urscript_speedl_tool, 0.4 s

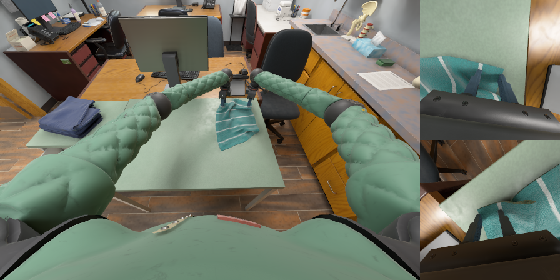R 290 694 821, 0 100 0, -32 0 -95, 36. L 98 694 822, 0 100 -1, 36 1 93, 38. Base. Head 0 54. Camera 1515, 0 82 57, 100 0 0

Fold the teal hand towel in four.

speedl(in_tool([-0.001, -0.001, 0.008, 0.00, 0.00, 0.00]), a=5) # right
rq_move(172) # right
speedl(in_tool([0.000, 0.000, 0.010, 0.00, 0.00, 0.00]), a=5) # left
rq_move(168) # left
set_base([0.000, 0.000, 0.000])
set_head([0.00, 0.00])
